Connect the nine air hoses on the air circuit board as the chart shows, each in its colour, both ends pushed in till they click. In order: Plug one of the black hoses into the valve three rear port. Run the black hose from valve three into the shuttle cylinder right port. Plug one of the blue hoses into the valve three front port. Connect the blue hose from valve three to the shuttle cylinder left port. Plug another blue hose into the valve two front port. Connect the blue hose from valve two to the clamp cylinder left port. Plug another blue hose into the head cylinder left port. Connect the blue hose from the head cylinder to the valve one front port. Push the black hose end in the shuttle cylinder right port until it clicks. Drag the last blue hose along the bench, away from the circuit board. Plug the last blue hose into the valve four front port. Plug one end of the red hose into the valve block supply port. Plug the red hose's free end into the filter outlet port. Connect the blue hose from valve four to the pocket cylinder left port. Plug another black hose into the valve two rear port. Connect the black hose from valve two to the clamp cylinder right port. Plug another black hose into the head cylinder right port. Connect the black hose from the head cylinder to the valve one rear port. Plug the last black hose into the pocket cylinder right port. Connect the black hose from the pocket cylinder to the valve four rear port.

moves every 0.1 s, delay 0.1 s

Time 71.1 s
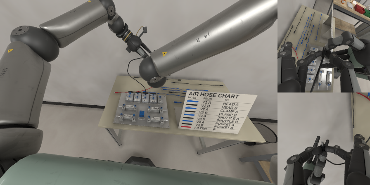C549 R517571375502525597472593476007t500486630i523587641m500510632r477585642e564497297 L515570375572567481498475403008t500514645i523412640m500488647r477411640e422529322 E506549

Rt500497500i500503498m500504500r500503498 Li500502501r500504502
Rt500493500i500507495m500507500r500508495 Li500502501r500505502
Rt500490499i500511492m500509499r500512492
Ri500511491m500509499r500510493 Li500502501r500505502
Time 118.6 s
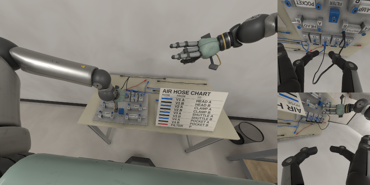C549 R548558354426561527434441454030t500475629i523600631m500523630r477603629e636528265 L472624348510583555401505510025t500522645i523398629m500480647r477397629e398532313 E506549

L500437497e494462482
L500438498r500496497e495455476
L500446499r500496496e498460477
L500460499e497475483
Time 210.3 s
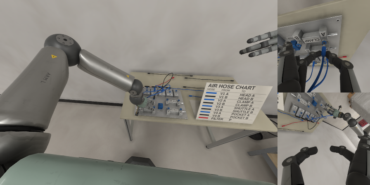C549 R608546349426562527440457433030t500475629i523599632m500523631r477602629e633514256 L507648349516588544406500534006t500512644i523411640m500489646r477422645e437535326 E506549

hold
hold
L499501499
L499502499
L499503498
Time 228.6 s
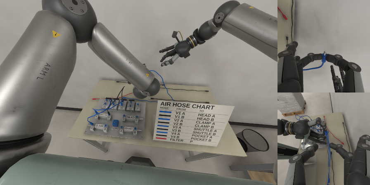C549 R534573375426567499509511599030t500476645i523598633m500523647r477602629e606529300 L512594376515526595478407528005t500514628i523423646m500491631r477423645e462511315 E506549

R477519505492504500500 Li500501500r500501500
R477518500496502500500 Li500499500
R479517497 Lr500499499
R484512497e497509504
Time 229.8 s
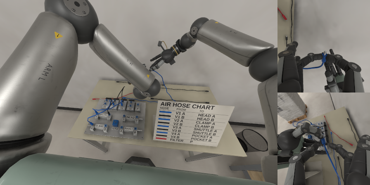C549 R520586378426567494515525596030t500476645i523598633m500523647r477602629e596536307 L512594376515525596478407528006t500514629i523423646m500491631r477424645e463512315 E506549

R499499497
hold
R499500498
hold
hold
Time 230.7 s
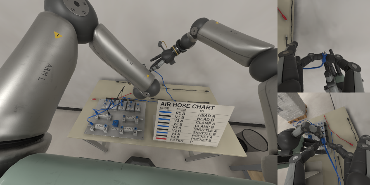C549 R520586378426567494515525596030t500476645i523598633m500523647r477602629e597536307 L511594376515525596478407528006t500514629i523423646m500491631r477424645e463512315 E506549

R493504498
R489507498
R488508498
R490507498
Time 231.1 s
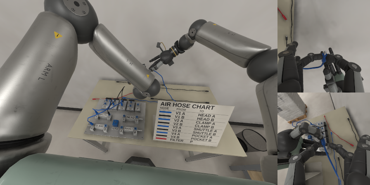C549 R518588378426567494515525596030t500476645i523598633m500523647r477602629e596538307 L511594376515525596478407528006t500514629i523423646m500491631r477424645e463512315 E506549

R493505498
hold
hold
R499499498
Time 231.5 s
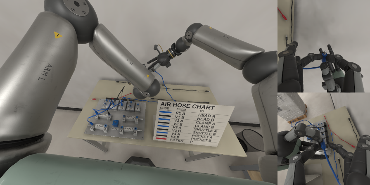C549 R515591378426567494515525596030t500476645i523598633m500523647r477602629e595540308 L511594376515525596478407528006t500514629i523423646m500491631r477424645e463512315 E506549

Rt500503500m500497500
Rt500505500m500495500
hold
Rt500505500m500495500
Rt500505500m500495500
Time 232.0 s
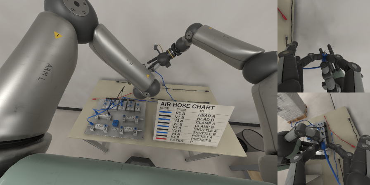C549 R515591378426567494515525596023t500479645i523598633m500519647r477602629e595540308 L511594376515525596478407528006t500514629i523423646m500491631r477424645e463512315 E506549

Rt500505500m500495500
Rt500505500m500495500
Rt500505500m500495500
Rt500499500m500495500
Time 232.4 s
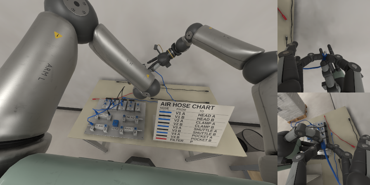C549 R515590378426567494515525596013t500484645i523598633m500514647r477602629e595540308 L511594376515525596478407528006t500514629i523423646m500491631r477424645e463512315 E506549

Rt500501499m500498499
Rt500507497i500503497m500489495r500499501
Rt500514494i500500499m500481490r500496504
Rt500518492i500497503m500476487r500494505
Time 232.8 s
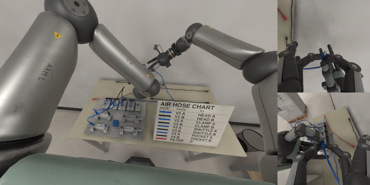C549 R515590378426567494515525596010t500484645i523598633m500512647r477602629e595540308 L511594376515525596478407528006t500514629i523423646m500491632r477424645e463512315 E506549

Ri500496503m500477488r500493506
Rt500516493i500496503r500494505
Ri500496503r500494505
Ri500495503r500493505
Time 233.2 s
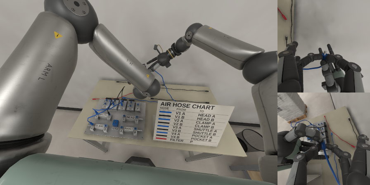C549 R515591378426567494515525596007t500486644i523593637m500511646r477596635e595540308 L511594376515525596478407528006t500514629i523423646m500491632r477424645e463512315 E506549

Ri500497502
hold
Ri500497502r500497502 Lt500496498m500507497
Lt500499500m500501500
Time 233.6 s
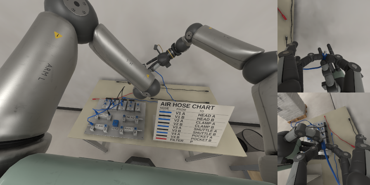C549 R515591378426567494515525596007t500486644i523589640m500511646r477589640e595540308 L511594376515525596478407528006t500514629i523423646m500491632r477424645e463512315 E506549

Lt500501500m500499500
hold
Lt500501499m500499499
Lt500502499i500498499m500499499r500498499
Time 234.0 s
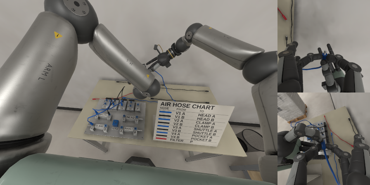C549 R515591378426567494515525596007t500486644i523586642m500511646r477587641e595540308 L511594376515525596478407528009t500515629i523423646m500489632r477424645e463512315 E506549

Lt500505500i500495498m500494499r500495498
Lt500510501i500486492m500491499r500485492
Lt500511501i500483489m500489499r500485492
Lt500507501i500483489r500483489
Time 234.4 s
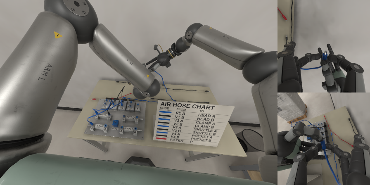C549 R515590378426567494515525596007t500486644i523586642m500511646r477587641e595540308 L511594376515525596478407528020t500521629i523415642m500483631r477415641e463512315 E506549

Lt500502500i500487491r500487491
Li500491493
Lr500494495
Li500498498
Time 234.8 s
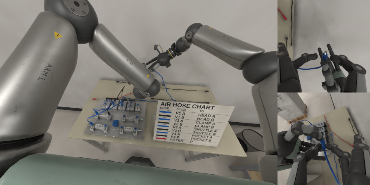C549 R515590378426567494515525596007t500487644i523586642m500511646r477587641e595540308 L511594376515525596478407528030t500525629i523400631m500477630r477400631e463512315 E506549

Li500496497
hold
L498499498i500497497
Li500499499r500499500
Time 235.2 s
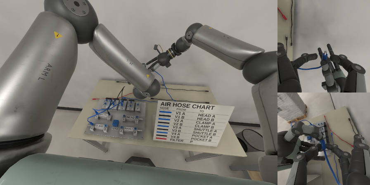C549 R515590378426567494515525596007t500487644i523586642m500511646r477587641e595540308 L511594376515525596478407528030t500525629i523398629m500477630r477398629e463512315 E506549

L496500499
L493501499
L485502498
L475503498
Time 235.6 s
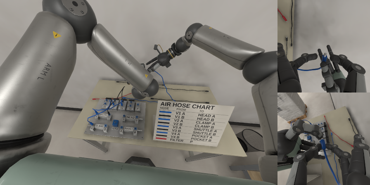C549 R515591378426567494515525596007t500487644i523586642m500511646r477587641e595540308 L509595376515525596478407528030t500525629i523397629m500477630r477397629e462512315 E506549

R498499498501499499500 L464500499e474491500
R497499496502497498500 L453494500e454487499
R495499493504492497500 L449486500500498500500e436489499
R492499490507485495500 L450481500498495501500e440487494
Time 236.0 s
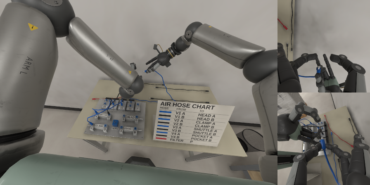C549 R515590377427568493512523597007t500487644i523586642m500511646r477587641e594539308 L493593377515525596478407528030t500525629i523397629m500477630r477397629e449508315 E506549

R490500488510480493500 L458479499495490502500e467484489
R491499485512478492500 L467479497493484503500e498482488
R492500483512476491500 L474480495490479504500e521474482
R493500483511476491500 L479479495488476503500e531466474
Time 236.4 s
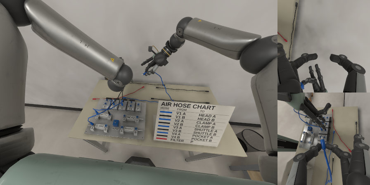C549 R512591372438577484484508598007t500487644i523586642m500511646r477587641e587530309 L476585377497533594476408532030t500525629i523397629m500477630r477397629e435502311 E506549

R491501483510475490500 L479479494486475502500e522469474
R488502481509474490500 L476480494484476499500e504478479
R486502481508475489500 L474481495482478496500e494482481
R485502481508475489500 L474481496481480493500e487486484
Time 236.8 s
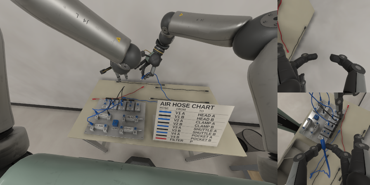C549 R507592365458588476448499586007t500487644i523586642m500511646r477587641e572519310 L464577375466552578464416541030t500525629i523397629m500477630r477397629e441488301 E506549

R486503480508475490500 L475480496480483491500
R488503478509475491500 L475480496480485488500
R489504478510475492500 L475480496481487485500
R489504478511474492500 L474480495482489483500
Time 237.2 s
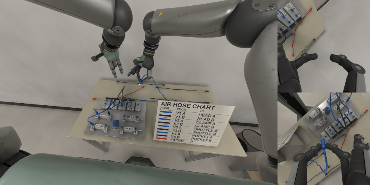C549 R502593356480595477420498560007t500487644i523586642m500511646r477587641e560510306 L454570373460577550441437551030t500525629i523397629m500477630r477397629e432484295 E506549

R489504478511474493500 L473481495483492480500
R488504477511474495500e488482488 L472482495484494478500
R488505477510474497500e492483488 L472482496486495477500
R490506477509473498500e495486489 L474483495489497476500
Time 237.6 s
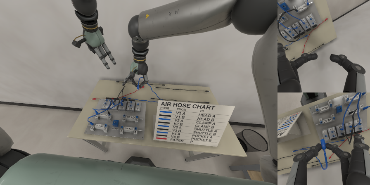C549 R497596347496599489403499525007t500487644i523586642m500511646r477587641e554502301 L442562371483595524421472555030t500525629i523397629m500477630r477397629e415486291 E506549

R491506478509473500500e498488490 L475483495491498474500
R491506477508473501500 L475484495493500474500
R490506477507473501500 L476485495495501473500
R490507477507472501500 L476485495497501472500
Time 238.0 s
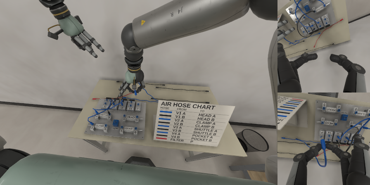C549 R493599338499600501401499484007t500487644i523586642m500511646r477587641e553496296 L432555369520597512417511555030t500525629i523397629m500477630r477397629e399492287 E506549

R490513477508475503500 L476486495500502472500e468521490
R491521477509479505500 L477487494502503473500e470523490
R492531476512483507500 L479487494504502474500e471527492
R493542476515487509500 L481489495505502476500
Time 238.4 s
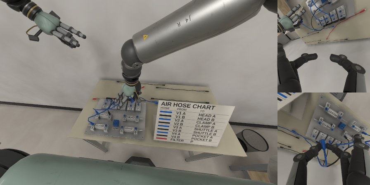C549 R488607329492599513413500451007t500487644i523586642m500511646r477587641e555494295 L422549367558580511430543558030t500525629i523397629m500477630r477397629e385502282 E506549

R492547478515490510500e494521516 L485491496504502481500
R490548482515492511500e486527519 L491494497503501487500
R487546491513494509500e483535522 L496496498502501493500
R485541503508496506500e492548527 L499498498501500497500
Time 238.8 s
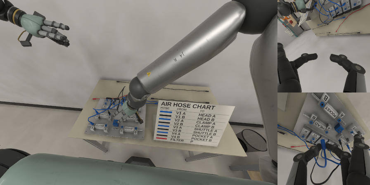C549 R484627322475592532421500438007t500487644i523586642m500511646r477587641e552502301 L416545367577562514444555562030t500525629i523397629m500477630r477397629e376512279 E506549

R484536512505497504500e502555528
R486530516e503548521
R491521512e502536513
R494513506e503525508
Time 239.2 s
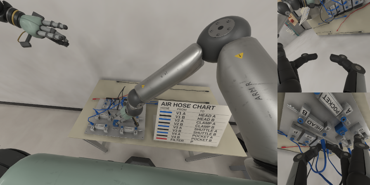C549 R477641327470588536423500436007t500487644i523586642m500511646r477587641e551522311 L416545366578561514445556562030t500525629i523397629m500477630r477397629e375513278 E506549

R498506502e504516505
R500502499e501506502
R501500499 L502499498
hold
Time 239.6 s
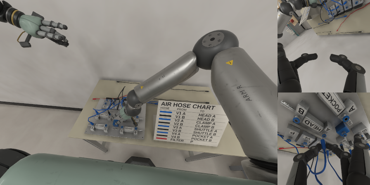C549 R475644328470588536423500436007t500487644i523586642m500511646r477587641e552529314 L416545366578561514445556562030t500525629i523397629m500477630r477397629e375513278 E506549

hold
hold
L502499498
R502499499 L504499498
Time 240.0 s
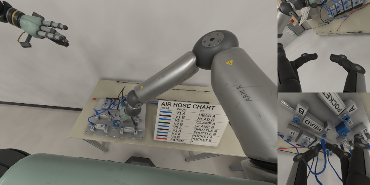C549 R475645328470588536423500436007t500487644i523586642m500511646r477587641e552529313 L416545366578561514445556562030t500525629i523397629m500477630r477397629e375513278 E506549

R503499499 L505499498
hold
hold
hold
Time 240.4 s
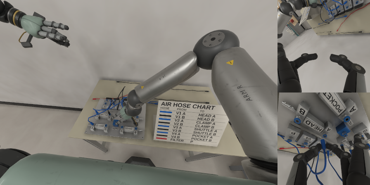C549 R476645328470588536423500436007t500487644i523586642m500511646r477587641e552529313 L417545366578561514445556562030t500525629i523397629m500477630r477397629e374514278 E506549

hold
hold
R500500500499500502500
R498501501499500504500
R496504502499500506500
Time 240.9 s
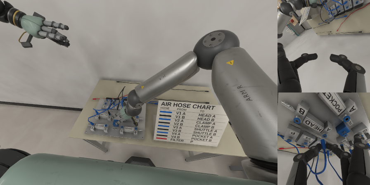C549 R476645329469588536423499436007t500487644i523586642m500511646r477587641e553529314 L417545366578561514445556562030t500525629i523397629m500477630r477397629e374514278 E506549

R494505502499500507500
R496504502499500507500
R497502502499500505500
R499501500
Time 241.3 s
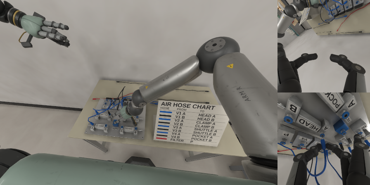C549 R473647330461585534423491436007t500487644i523586642m500511646r477587641e558534315 L417545366578561514445556562030t500525629i523397629m500477630r477397629e374514278 E506549

hold
hold
hold
hold
R501501500
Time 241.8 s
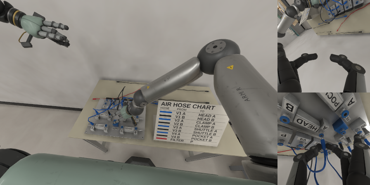C549 R473647330460585534424489436007t500487644i523586642m500511646r477587641e559535315 L417545366578561514445556562030t500525629i523397629m500477630r477397629e374514278 E506549

R501502500
R501503499
R501504498
R501504498
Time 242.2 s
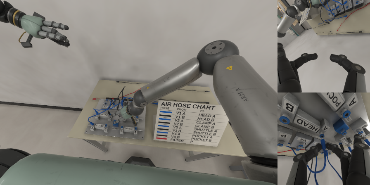C549 R473648331460585534424489436007t500487644i523586642m500511646r477587641e559536315 L417545366578561514445556562030t500525629i523397629m500477630r477397629e374514278 E506549

R501503499
hold
hold
hold
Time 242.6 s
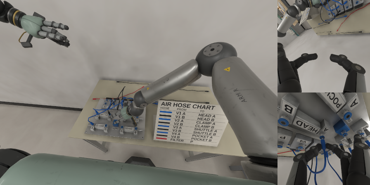C549 R473649331460585534424489436007t500487644i523586642m500511646r477587641e558537316 L417545366578561514445556562030t500525629i523397629m500477630r477397629e374514278 E506549

Rt500522489i500501499m500468481
Rt500524487m500465478
R502503499i500500499
R502505499t500524487i500498501
R502508499i500496502m500464477
R501510499i500494503
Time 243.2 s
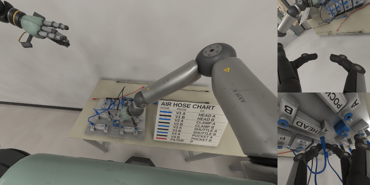C549 R473650331459585534424489437006t500488644i523585642m500511646r477587641e559538316 L417545366578561514445556562030t500525629i523397629m500477630r477397629e374514278 E506549

R502510498i500496502
R502510498i500496502
R501506499e497502500
R501502499e497501500
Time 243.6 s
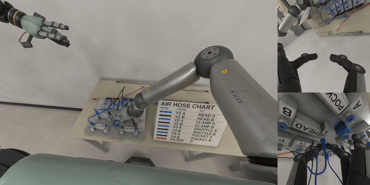C549 R473652331459585534424489436006t500488643i523581644m500511645r477587641e558540316 L417545367578561514445556562030t500525629i523397629m500477630r477397629e374514278 E506549

R501500499e499500500
R501498499e500500500
Re499500500
hold
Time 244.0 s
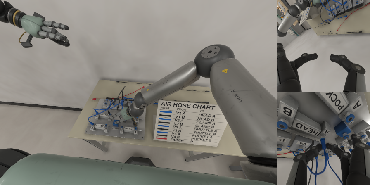C549 R473652331460585534424489436006t500488643i523579645m500511646r477587641e558539316 L417545367578561514445556562030t500525629i523397629m500477630r477397629e374513278 E506549

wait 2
Rt500518491i500499500m500471484
Rt500506498m500489496
Rt500499500i500501500m500500501
Ri500501500m500501500
Rt500500499
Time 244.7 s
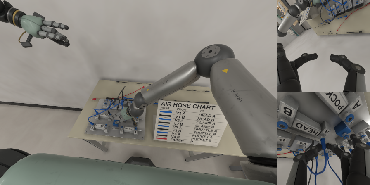C549 R473651331460585534424489436009t500486644i523579645m500513647r477587641e558538316 L417545366578561514445556562030t500525629i523397629m500477630r477397629e374513278 E506549

Rt500500499m500500499
Rt500497499m500502499
Rt500494500i500507496m500506499r500505497
Rt500492501i500513492m500507500r500508494
Rt500495501i500517489m500505500r500511492
R501499498t500497501i500513491m500502501r500511492
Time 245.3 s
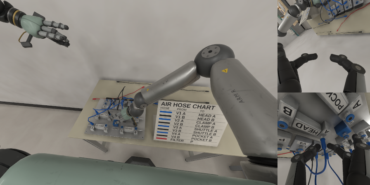C549 R473652331460585534424489436016t500482644i523582644m500516646r477589640e558538316 L417545366578561514445556562030t500525629i523397629m500477630r477397629e374513278 E506549

R503498496i500511492r500508493
R505496494i500508494r500505496
R508493490r500504497
R510489486r500503497
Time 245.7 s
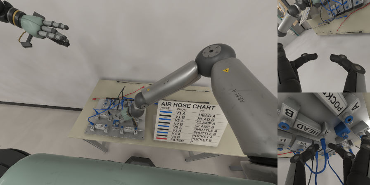C549 R474651330460585534424489437024t500479645i523600632m500520647r477599632e559538316 L417545366578561514445556562030t500525629i523397629m500477630r477397629e374513278 E506549

R511481483i500501499e508484497
R512474483r500501499e509477495
R511464485r500501499e510470492
R508456488e512464489
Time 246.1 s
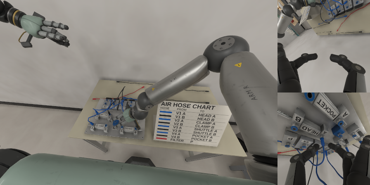C549 R478644324459585534424489436024t500478645i523602630m500520647r477602630e563531314 L417545366578561514445556562030t500525629i523397629m500477630r477397629e374514278 E506549

R505447493e512459485
R502442497e513457481
R501438499i500502498e514457477
R501438500e515460475
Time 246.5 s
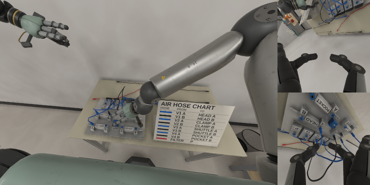C549 R480622321459585534424489436024t500478645i523601631m500520647r477602629e568514308 L417545366578561514445556562030t500525629i523397629m500477630r477397629e374513278 E506549

R500441499e515465475
R500444499e514470476
R501457499e511479481
R501473500e506488489
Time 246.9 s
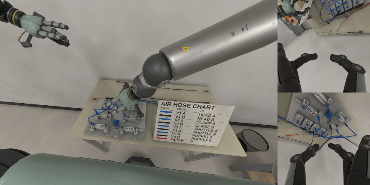C549 R480596321459585534424489436024t500478645i523601631m500520647r477602629e575498297 L417545366578561514445556562030t500525629i523397629m500477630r477397629e374513278 E506549

R500486500
hold
hold
hold
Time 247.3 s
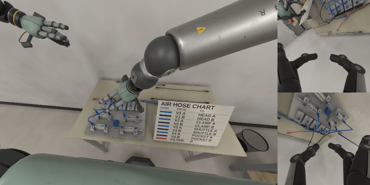C549 R480589321459585534424489436024t500478645i523601631m500520647r477602629e577494294 L417545367578561514445556562030t500525629i523397629m500477630r477397629e374513278 E506549

B500501500
R502499498 B501507500
B502517500
B504529500
